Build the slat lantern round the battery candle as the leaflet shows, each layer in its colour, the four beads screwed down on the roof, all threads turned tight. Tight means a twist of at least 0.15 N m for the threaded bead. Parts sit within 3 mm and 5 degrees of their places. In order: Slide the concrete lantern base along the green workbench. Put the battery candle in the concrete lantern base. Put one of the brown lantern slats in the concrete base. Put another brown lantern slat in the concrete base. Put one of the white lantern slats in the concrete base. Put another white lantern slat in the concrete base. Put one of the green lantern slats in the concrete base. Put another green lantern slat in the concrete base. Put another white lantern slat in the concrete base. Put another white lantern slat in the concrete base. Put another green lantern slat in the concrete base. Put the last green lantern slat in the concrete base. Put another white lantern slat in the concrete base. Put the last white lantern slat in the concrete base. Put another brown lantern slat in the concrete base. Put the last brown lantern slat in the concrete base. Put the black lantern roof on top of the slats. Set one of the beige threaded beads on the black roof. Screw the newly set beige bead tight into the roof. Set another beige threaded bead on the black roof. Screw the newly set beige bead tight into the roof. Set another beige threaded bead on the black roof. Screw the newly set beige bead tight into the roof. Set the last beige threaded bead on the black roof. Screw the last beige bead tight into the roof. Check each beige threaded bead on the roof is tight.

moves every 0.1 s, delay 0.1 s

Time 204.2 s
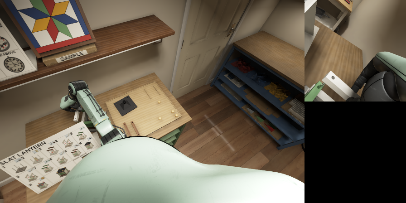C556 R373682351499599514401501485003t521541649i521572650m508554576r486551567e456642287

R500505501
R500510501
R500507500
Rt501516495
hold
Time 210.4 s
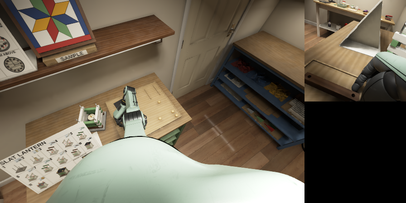C556 R445724345519593468413500451011t520535649i521577650m508553589r487549580e478635308

Rt500505500i501494500
Rt500502499i500497499
Rt500508497i501491497m500500498r500500498
Rt501514496i502486495m500500496r500500496
Rt502516495i503485494
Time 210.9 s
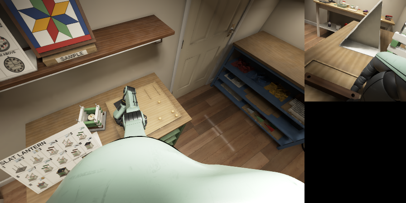C556 R445724345518593468413500451005t520538648i521572650m508553589r487549579e478635308

R500493500t502516495i503484494m500500496r500500497
R500482500t502516495m500500496r500500497
R500475500m500500496r500500497
R504474498500505500500m500500496r500501497
R508477497499512499500i502485495m500500496r500501497
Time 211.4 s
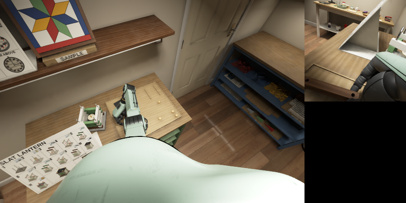C556 R446716345518593468413500452003t519540648i522571650m508553581r487549573e481641301

R510484496498516499500
R511490496499518500500m500501497r500501497
R509493496499518500500
R506492497499518500500
R502490499499518500500m500500499r500501499
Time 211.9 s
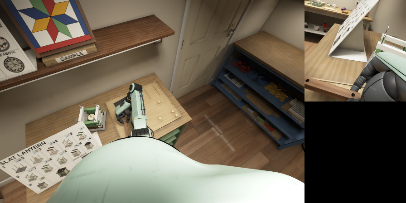C556 R450708343507593463402500481004t519540648i522571650m508554576r487551569e488650289

R499487500499518500500
R495485502499518500500
R492483503499517500500
R491482503499517500500
R490482503500518501500
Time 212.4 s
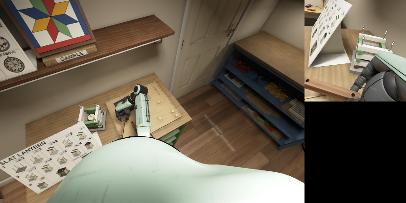C556 R447700344494592461401501516004t519540648i522571650m508554576r487552568e491655279

R490482502500518501500
R490481502499518501500
R490482502499517501500
R490482502500517500500
R489482502500518500500
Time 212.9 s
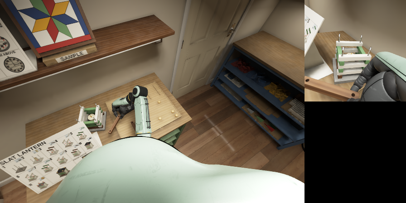C556 R441689345481592465413500549004t519540648i522571650m508554576r487552568e491658270

R489483502499518501500
R487484501499517501500t503516496
R485486500500517500500
R483487499500518500500
R481487497500518500500
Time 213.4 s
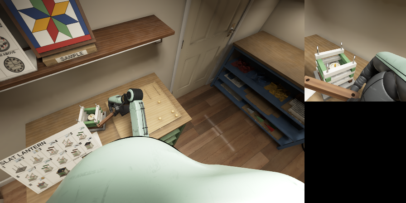C556 R433680346470591473434500576004t519540649i522571650m508554576r487552568e490660262

R479489496500517500500
R476491495500517501500
R472493494501518501500
R468496492501518500500
R465497490500518500500
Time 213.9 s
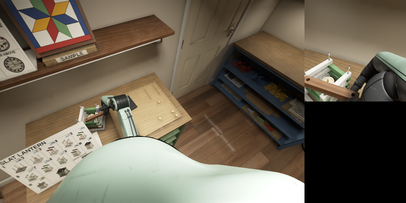C556 R419675344462591485464500593004t520540649i522571650m508554576r487552568e488662255

R464499489500517501500
R470505491501514501500
R478512493500511500500
R488511496500506500500
R496504499
